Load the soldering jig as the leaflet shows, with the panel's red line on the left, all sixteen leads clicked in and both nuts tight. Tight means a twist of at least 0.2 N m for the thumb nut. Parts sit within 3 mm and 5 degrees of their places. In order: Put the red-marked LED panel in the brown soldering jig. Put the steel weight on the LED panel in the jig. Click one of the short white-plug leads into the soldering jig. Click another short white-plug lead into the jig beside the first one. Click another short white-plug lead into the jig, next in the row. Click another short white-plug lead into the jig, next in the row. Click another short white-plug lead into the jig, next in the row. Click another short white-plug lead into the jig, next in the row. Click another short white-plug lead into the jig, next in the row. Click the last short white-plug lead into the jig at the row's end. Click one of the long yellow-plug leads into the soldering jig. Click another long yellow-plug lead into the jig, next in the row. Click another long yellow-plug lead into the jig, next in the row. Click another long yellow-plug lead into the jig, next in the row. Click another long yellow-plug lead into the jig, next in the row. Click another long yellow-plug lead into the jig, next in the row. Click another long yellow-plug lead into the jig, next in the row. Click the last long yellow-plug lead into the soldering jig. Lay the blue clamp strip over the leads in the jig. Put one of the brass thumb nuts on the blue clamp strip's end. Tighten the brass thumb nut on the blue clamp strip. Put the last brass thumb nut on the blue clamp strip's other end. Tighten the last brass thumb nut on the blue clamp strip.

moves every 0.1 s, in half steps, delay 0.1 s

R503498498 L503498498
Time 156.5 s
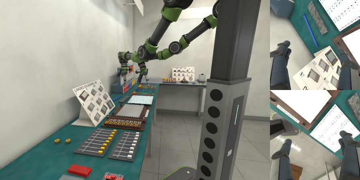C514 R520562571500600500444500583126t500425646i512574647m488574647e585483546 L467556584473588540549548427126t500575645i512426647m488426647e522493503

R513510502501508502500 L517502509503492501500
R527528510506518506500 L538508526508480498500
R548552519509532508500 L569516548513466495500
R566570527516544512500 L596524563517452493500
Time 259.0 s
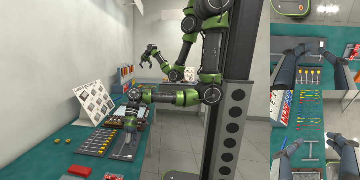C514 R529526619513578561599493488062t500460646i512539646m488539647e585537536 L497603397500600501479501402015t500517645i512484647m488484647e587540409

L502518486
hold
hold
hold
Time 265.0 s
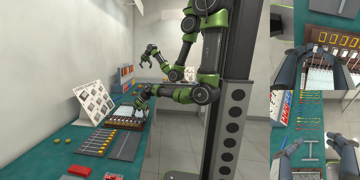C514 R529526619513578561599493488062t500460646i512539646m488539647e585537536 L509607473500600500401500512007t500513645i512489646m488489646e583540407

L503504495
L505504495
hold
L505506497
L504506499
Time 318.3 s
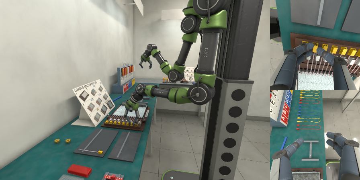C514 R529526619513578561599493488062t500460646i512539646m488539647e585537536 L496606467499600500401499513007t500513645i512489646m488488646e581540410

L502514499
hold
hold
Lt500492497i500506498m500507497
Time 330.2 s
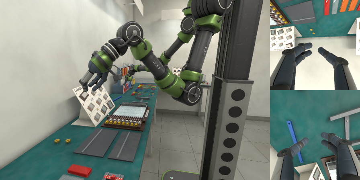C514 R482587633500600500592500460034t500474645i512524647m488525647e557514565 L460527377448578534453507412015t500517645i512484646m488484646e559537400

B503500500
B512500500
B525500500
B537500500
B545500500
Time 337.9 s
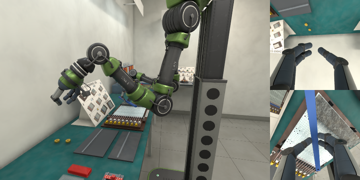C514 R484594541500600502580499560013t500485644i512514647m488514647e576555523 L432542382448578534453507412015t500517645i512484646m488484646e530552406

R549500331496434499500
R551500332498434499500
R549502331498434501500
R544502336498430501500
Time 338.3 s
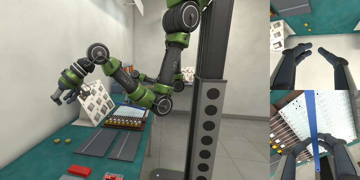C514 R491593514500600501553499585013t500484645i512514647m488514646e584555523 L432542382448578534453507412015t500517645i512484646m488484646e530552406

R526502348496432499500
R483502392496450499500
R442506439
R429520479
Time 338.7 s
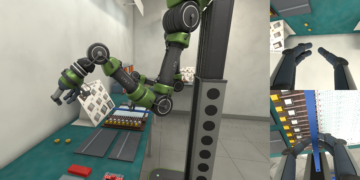C514 R494594491500600501522499598013t500484645i512514647m488514646e582555526 L432542382448578534453507412015t500517645i512484646m488484646e530552406

R443532497
R468528502
hold
hold
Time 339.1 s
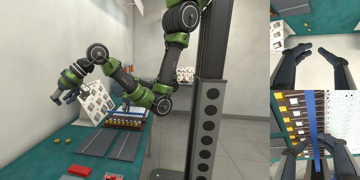C514 R484598490500600500520500598013t500484645i512514647m488514646e572555524 L431542382448578534453507412015t500517645i512484646m488484646e530552406

hold
hold
hold
R501502502
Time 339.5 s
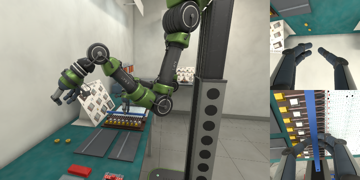C514 R484598490500600500520500598013t500484645i512514647m488514646e572555524 L432542382448578534453507412015t500517645i512484646m488484646e530552406

R501506504
R501510504
R501512504
R501514502
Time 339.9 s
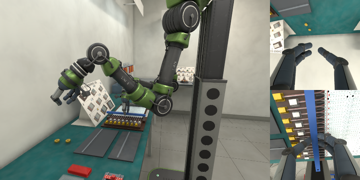C514 R484600491500600500520500598013t500484645i512514647m488514646e572555524 L432542382448578534453507412015t500517645i512484646m488484646e530552406

R501514502
R502514501
R502512501
R502512501
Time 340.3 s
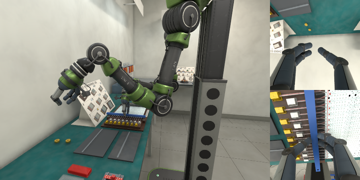C514 R484602491500600500520500598013t500484645i512514647m488514646e572555524 L432542382448578534453507412015t500517645i512484646m488484646e530552406

R502514501
R502514501
R502514501
R501512502
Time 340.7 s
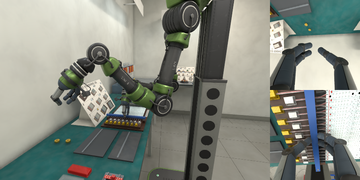C514 R484605491500600500520500598013t500484645i512514647m488514646e572555524 L432542382448578534453507412015t500517645i512484646m488484646e530552406

R503514503
R503512503
R502498501
hold
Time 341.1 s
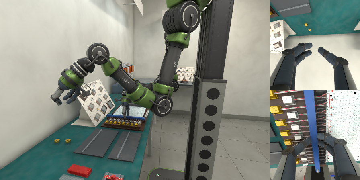C514 R484606491500600500520500598013t500483645i512513646m488513646e572555524 L432542382448578534453507412015t500517645i512484646m488484646e530552406

hold
hold
hold
hold
R504498501t500510496i500492497m500493497 L487516509499500496500t500506500i500494500m500494500
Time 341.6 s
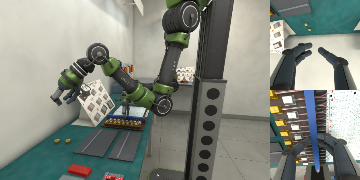C514 R484606491500600500520500598013t500483645i512513646m488513646e572555524 L432542382448578534453507412015t500517645i512484646m488484646e530552406

R504496501t500503499i500498499m500498499 L470538519497502489500t500513500i500488500m500488500
R502490501t500499500i500501500m500501500 L450564532494504482500
R501480502t500498500i500502500m500502500 L439582542492504477500t500507500
R501462502t500497500i500503500m500503500 L431596556489506472500
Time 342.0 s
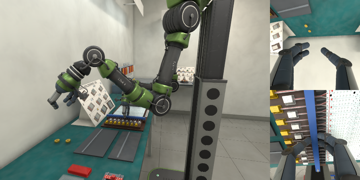C514 R484605491500600500520500598015t500482646i512514646m488514646e572555524 L428547384452581534452508412034t500527645i512475647m488475646e528552406

R498448506t500496500i500505500m500505500 L428608568485508469500
R489448524503506503500i500505500m500505500 L431614579482510468500i500499500
R475458547507514506500i500504500 L439616587479512470500
R458462578510524509500m500502500 L449614596475514470500
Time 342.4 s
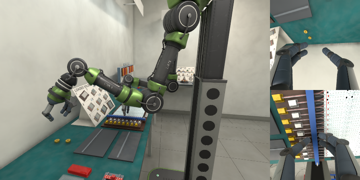C514 R483598492499600500520500598024t500478646i512519646m488519646e572555524 L416564394468590530450511414039t500529645i512472647m488472646e519549409

R446460600511532513500 L458612603470518471500
R440456623515538514500i500501500m500501500 L469610610468520471500
R443450636516542517500 L479606610466524472500
R448448648519542515500 L490596601467524477500
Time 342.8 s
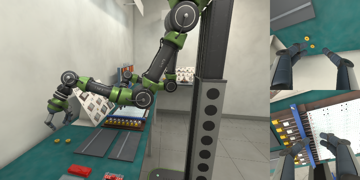C514 R475592506494600506535496593026t500477646i512521646m488521646e569555524 L409584410486598517444507417040t500529645i512472647m488472646e511546415

R455444652519544515500 L496588584472522482500
R467442655519544515500 L502574556480514489500
R477442655519544513500 L504562532
R489440657521544514500 L503540513
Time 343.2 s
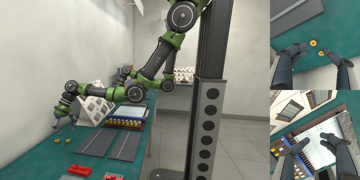C514 R467584531489598518557492581027t500477646i512521646m488521646e565555525 L407599424500600502435501424040t500529645i512472647m488472646e505542423

R497440657522544512500
R508438655522546512500
R518438656520546511500
R529436655520546511500
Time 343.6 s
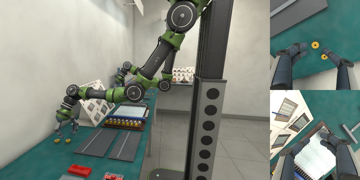C514 R465574556488594531576489564027t500477646i512521646m488521646e561554527 L407604426501600500434500425040t500529645i512472647m488472646e504542424

R538436653520544510500
R548434647520544510500
R557434644521544508500
R566434640521546508500
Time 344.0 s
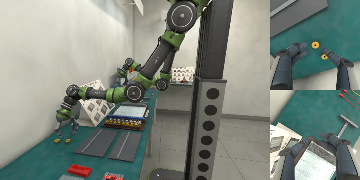C514 R471564582492590543590489541027t500477646i512521646m488521646e558554531 L407604426500600500434500425040t500529645i512472647m488472646e504542424

R573434637521546508500
R581434629521544508500
R588434621519544505500
R587438608519540505500
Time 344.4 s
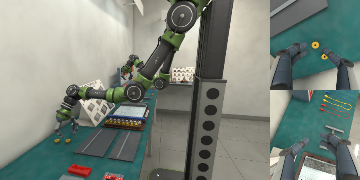C514 R482553605500585553598490516027t500477646i512521646m488521646e557553536 L407604426500600500434500425040t500529645i512472647m488472646e504542424

R581446592515536504500
R567456574514528504500
R552466555512522503500
R532478534
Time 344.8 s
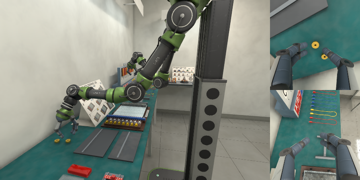C514 R495544621509580559600492495027t500477646i512521646m488521646e556552540 L407604426500600500434500425040t500529645i512472647m488472646e504542424

hold
hold
R502498499500502500500
hold
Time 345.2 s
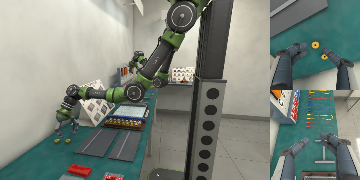C514 R499541626512578561599493489027t500477646i512521646m488521646e556552542 L407604426500600500434500425040t500529645i512472647m488472646e504542424

hold
hold
L499514498
L497530497
L495540497
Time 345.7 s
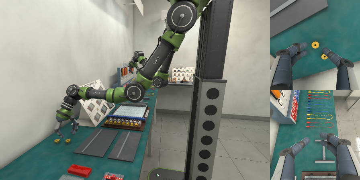C514 R499541626513578561599493488027t500477646i512521646m488521646e556552542 L407605426500600500434500425040t500529645i512472647m488472646e504542424

L497540497
L498536499
L502532499
L502522499
